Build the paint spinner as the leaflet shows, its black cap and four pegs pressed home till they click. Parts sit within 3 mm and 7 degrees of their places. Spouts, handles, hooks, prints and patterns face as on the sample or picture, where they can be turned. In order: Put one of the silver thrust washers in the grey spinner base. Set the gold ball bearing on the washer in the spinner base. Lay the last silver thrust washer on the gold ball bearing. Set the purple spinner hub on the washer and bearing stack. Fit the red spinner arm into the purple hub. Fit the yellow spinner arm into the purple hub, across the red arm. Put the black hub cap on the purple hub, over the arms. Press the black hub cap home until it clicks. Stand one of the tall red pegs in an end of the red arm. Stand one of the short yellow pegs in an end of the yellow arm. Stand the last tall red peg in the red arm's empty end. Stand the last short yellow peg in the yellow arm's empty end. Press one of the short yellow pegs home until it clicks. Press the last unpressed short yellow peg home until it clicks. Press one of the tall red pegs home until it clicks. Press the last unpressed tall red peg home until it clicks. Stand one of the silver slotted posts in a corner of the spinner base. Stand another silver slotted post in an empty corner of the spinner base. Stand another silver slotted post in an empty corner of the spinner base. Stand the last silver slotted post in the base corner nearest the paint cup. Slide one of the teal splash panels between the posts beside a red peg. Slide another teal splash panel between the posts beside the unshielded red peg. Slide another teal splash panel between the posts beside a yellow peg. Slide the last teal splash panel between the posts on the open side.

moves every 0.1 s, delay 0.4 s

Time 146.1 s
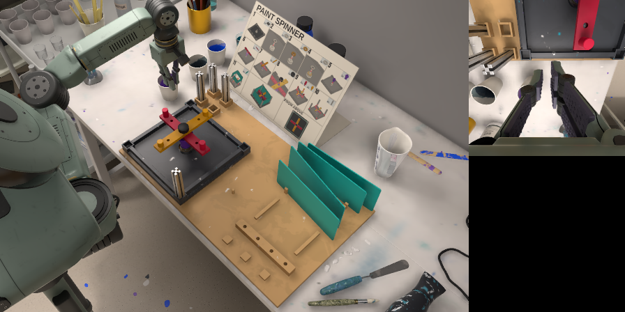C553 R455752509500600500427500432011e384715458

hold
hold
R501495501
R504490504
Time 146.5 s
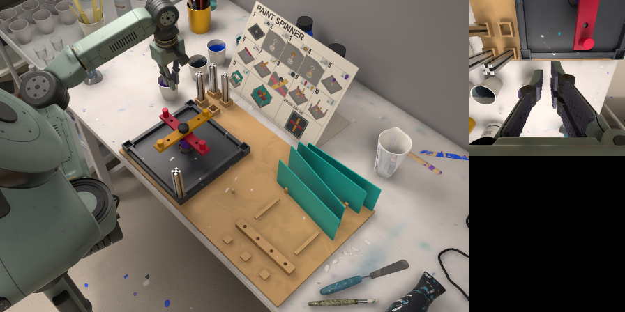C553 R455752509500600500427500432011e384715458

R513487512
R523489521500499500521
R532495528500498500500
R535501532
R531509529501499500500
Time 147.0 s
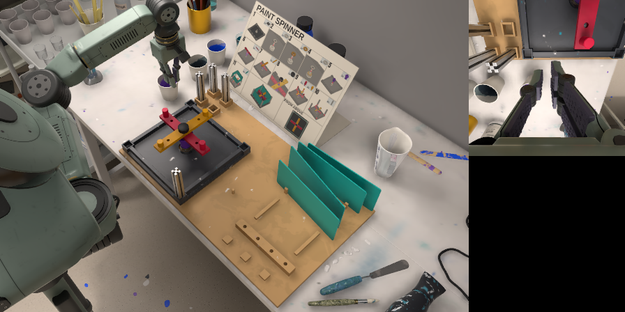C553 R456749510500600500426500432011e385714459

R524515523501499500500
R514516513
R506514506
R501508501
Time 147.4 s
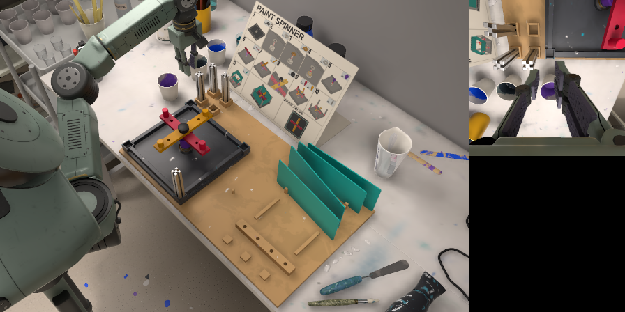C553 R469748522500600499428499431027e402713464

hold
R500501500
hold
R500501500
